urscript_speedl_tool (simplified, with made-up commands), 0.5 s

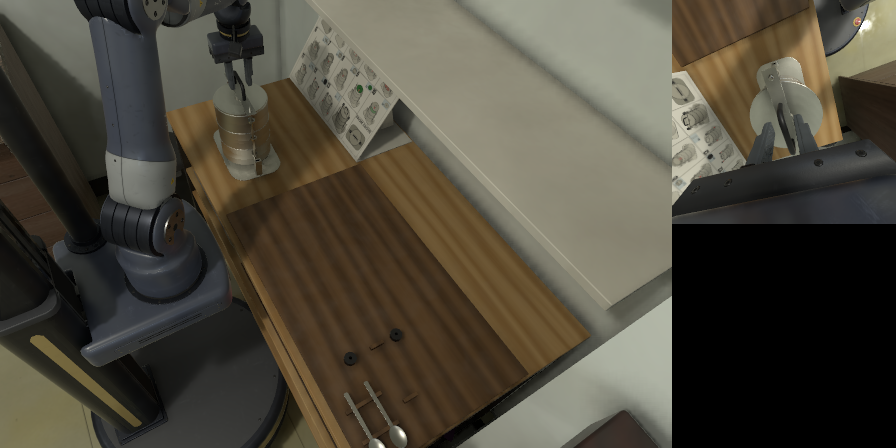R -179 671 900, -1 100 0, -90 0 -44, 30. Base. Camera 907, 5 80 59, 100 -7 0

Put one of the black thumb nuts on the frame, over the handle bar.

speedl(in_tool([0.011, -0.001, -0.085, 0.00, 0.00, 0.10]), a=5)
rq_move(185)
set_base([0.000, 0.000, 0.000])
